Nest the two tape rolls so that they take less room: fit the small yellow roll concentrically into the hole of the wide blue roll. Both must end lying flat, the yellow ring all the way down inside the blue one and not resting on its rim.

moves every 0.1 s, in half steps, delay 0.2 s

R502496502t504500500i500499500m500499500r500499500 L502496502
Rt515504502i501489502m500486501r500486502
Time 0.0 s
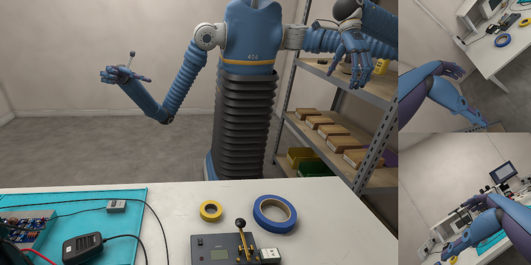C529 R444554439576500435439466428116t515473639i523611642m506611642r489611637e450650569 L621551437500600500494500600116t515527639i523389642m506389642r490388637e732535498

Rt515503500i502485503r499486502
Rt510503500i505485502m502488501r497486502
Rt503506502i504485501m501486499r496486500
Rt500508503i502485500m499486498r496486500
Rt500508503i500486500m497486498r498486499
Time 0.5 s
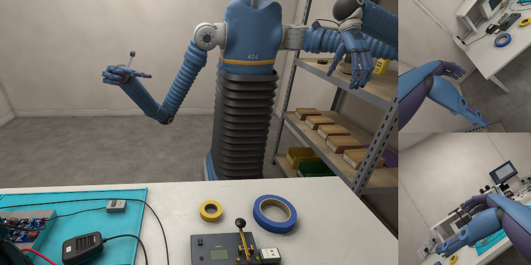C529 R444554439576500435439466428103t530477639i527594645m507596643r487596640e450650569 L621551437500600500494500600116t515527639i523389642m506389642r490388637e732535498

Rt500507502i499488499m497486497r500486498
Rt501507502i498489499m499487496r501486498
Rt501509502i498490500m500487496r501487497
Rt501511502i498491500m500487495r501487496
Rt501513502i499491500m500488495r502487496
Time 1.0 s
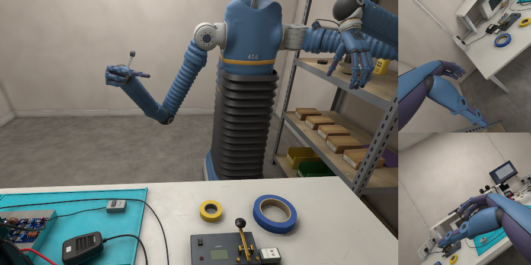C529 R444554439576500435439466428069t531488644i526573644m504572638r485572637e450650569 L621551437500600500494500600116t515527639i523389642m506389642r490388637e732535498

Rt501514501i498490498m500488494r502488495
Rt501516501i498490498m500489493r502488495
Rt501518501i498491498m500489493r502489494
Rt501521501m501490493r501489493
R502492504t501521500m501490493r501489493
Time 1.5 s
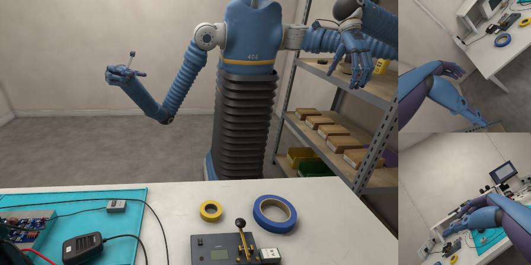C529 R444554439576500435439466428031t532509646i523558643m504553629r488552630e450650569 L621551437500600500494500600116t515527639i523389642m506389642r490388637e732535498

Rt501519498m500491492r501490493
Rt501517497m500491491r502491492
Rt501518496m499492491r502491492
Rt501518496m499493491r502492491
Rm500495493
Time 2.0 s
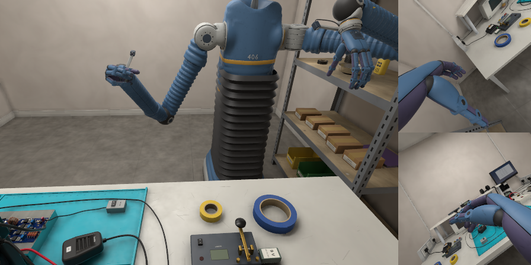C529 R444553439576500435439466428000t534540645i523553642m505538616r490535618e450650569 L621551437500600500494500600116t515527639i523389642m506389642r490388637e732535498

R512500491500500506500m501495493r501495494
R523506475503500514500m501496493r500495493
R536510458507500522500m501496494r500495493
R545516446509500526500m500496493r500495493
R555518437510502532500m500497493r500496493
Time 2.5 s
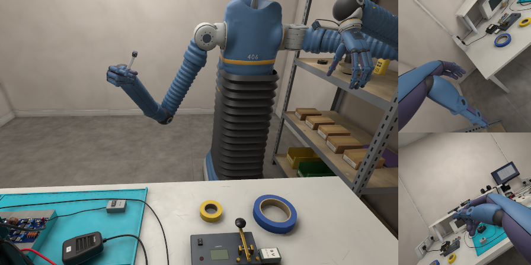C529 R447555435576506435441464428000t535552642i523555642m505529604r492525606e449649568 L621551437500600500494500600116t515527639i523389642m506389642r490388637e732535498

R560520429510502534500m500497493r501496493
R562522427510502536500m500497493r501496493e473474443
R562524427510500536500m500497493r501497493e477474437
R562526427510500538500m500498493r500497493e481472435
R562528427512502537500m500498493r500497493e482472431
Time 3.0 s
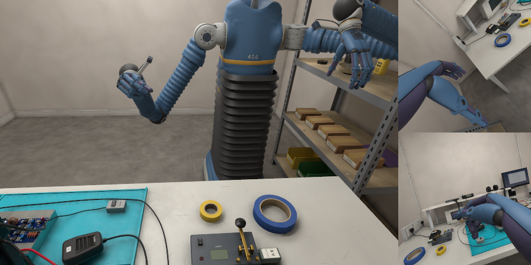C529 R462563417569534436453455424000t535552642i523555642m505524593r493518595e440643557 L621551437500600500494500600116t515527639i523389642m506389642r490388637e732535498

R562530427512502535500m500498493r500498493e488472429
R562532427510502536500m500499493r500498493e496474426
R562532429510502538500m500499494r500498493e502474424
R563534431510502538500m500500495r500499493e508474423
R562538429512500535500m500501496e514474423
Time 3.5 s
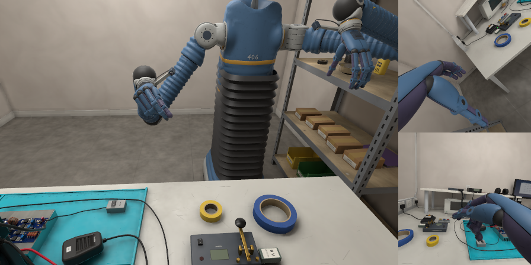C529 R477573397553560441468449420000t535552642i523555642m506521581r493515583e436635539 L621551437500600500494500600116t515527639i523389642m506389642r490388637e732535498

R563540431512500535500m500501497r500501496
R561544433510502536500m500502498r500501497
R559550435510502536500m500502498r500501497
R557554435510500536500m500502498r500502497
R555556439510500536500m500502498
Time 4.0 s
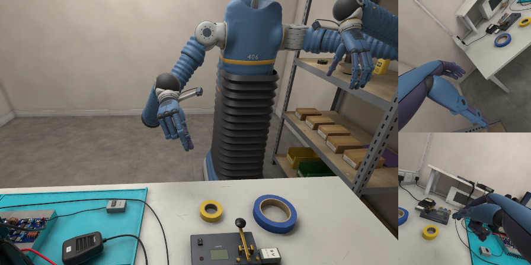C529 R492587378529580448484450415000t535552642i523555642m506522576r493515576e440629520 L621551437500600500494500600116t515527639i523389642m506389642r490388637e732535498

R549558447510500534500m500502498r500502498
R542556456508502530500m500502498r500502498
R534552464505502522500m500502498r500502498
R527546473503500512500m500502498r500502498
R517536481500500506500m500502498r500502497
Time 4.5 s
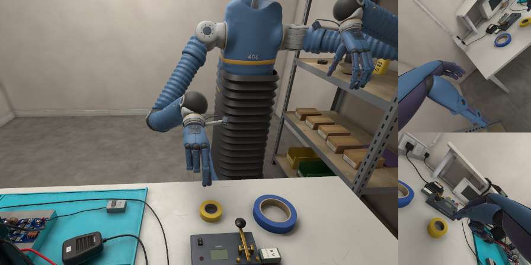C529 R503603364503589455498455411000t535552642i523555642m506526572r493518572e450625505 L622551437500600500494500600116t515527639i523389642m506389642r490388637e732535498

R509528488500500502500m500502498
R504514494m500502498r500502498
Rm500502498r500502498 L498498502
Rm500502498
Rr499502498
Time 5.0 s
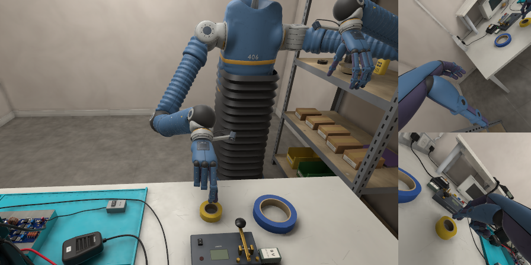C529 R507611359500590456500456410000t535552642i523555642m506529569r493521568e455627503 L622551437500600500494500600116t515527639i523389642m506389642r490388637e733535498

Rr499502498
hold
Rr500502498
Rr500502498
R498498502r500502498
Rr500502498
Rr500502498
Rr500502499
R500500504
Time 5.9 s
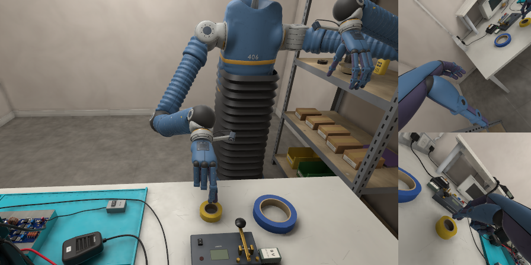C529 R506612359500590456500456410000t535552642i523555642m506531567r492527562e455627503 L621551437500600500494500600116t515527639i523389642m506389642r490388637e732535498

R499508510
R499514512
R498514508
R500514502
R500516502
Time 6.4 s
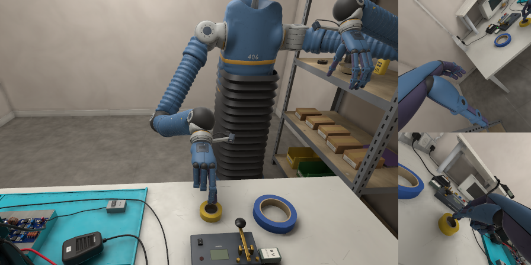C529 R506614361500590456500456410000t535552642i523555642m506531567r492528562e454628505 L622551437500600500494500600116t515527639i523389642m506389642r490388637e732535498

R500518502
R500516502
R500512502
R498506502
R498502500
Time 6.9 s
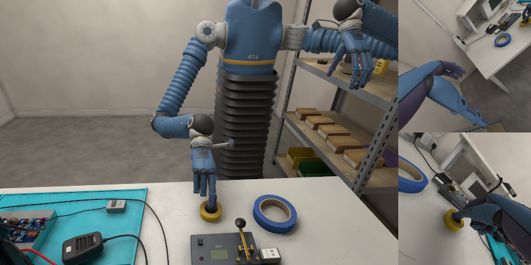C529 R506619361500590456500456410000t535552642i523555642m506531567r492528562e455630507 L622551437500600500494500600116t515527639i523389642m506389642r490388637e732535498

R500500500
hold
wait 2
Rt507502499
hold
Rt507501499
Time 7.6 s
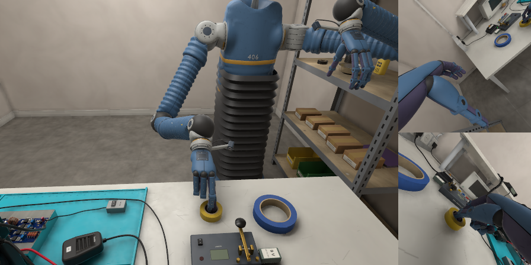C529 R506621361500590456500456410000t535553642i523555642m506531567r492528562e455630507 L622551437500600500494500600116t515527639i523389642m506389642r490388637e732535498

Rt507500498
Rt507500498
Rt507500498
Rt507500499i500500501
Rt507499499
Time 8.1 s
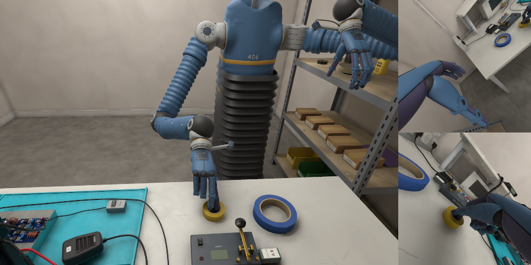C529 R506621361500590456500456410000t546555639i523554642m506531567r492528562e455630507 L622551437500600500494500600116t515527639i523389642m506389642r490388637e732535498

Rt507497499
Rt507495499
Ri499500500
hold
R500494502
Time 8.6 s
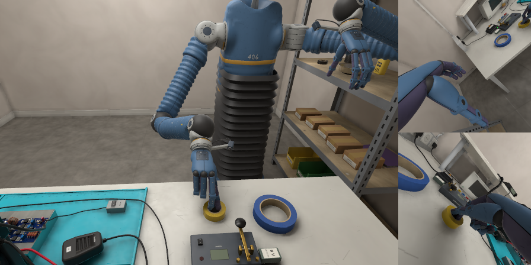C529 R506621361500590456500456410000t547555639i524553642m506531567r492528562e455630507 L622551437500600500494500600116t515527639i523389642m506389642r490388637e732535498

R500482502
R502466502
R508450502500498500500
R520440501500496500500
R546442500500492500500e514478463
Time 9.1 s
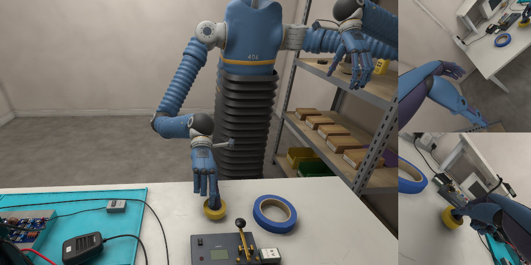C529 R507618361500590456500456410000t547555639i523552642m506531567r492528562e455629506 L622551437500600500494500600116t515527639i523389642m506389642r490388637e732535498

R572452496500488500500e526482459
R588470496500486500500e538490460
R594484495500486500500e546498466
R594496495500486498500e549500471
R592506497500486498500
